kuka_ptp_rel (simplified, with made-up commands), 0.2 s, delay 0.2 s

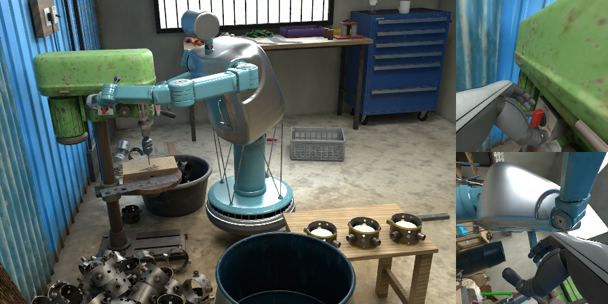R joints -44 38 48 113 -29 96 41, 256 -334 269, 46 73 -50, -30 66 69, 50, tips 15 14 124, 21 79 125, 4 79 126. L joints 112 8 -89 55 140 -44 4, 667 -123 384, -48 -66 -58, -79 61 -3, 56, tips 15 -12 124, 21 -83 125, 5 -82 125. Torso joints 46. Base. Camera 1139 1700 897, -47 -79 -38, -85 52 -4

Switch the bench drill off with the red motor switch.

R: PTP_REL {A1 -0.02, A2 -0.02, A3 0.02, A4 0.05, A5 -0.01, A6 -0.02, A7 0.01}
R: GRIP(49.8)
L: PTP_REL {A1 0.61, A2 1.32, A3 1.24, A4 -1.27, A5 0.16, A6 -2.90, A7 -0.70}
L: GRIP(55.5)
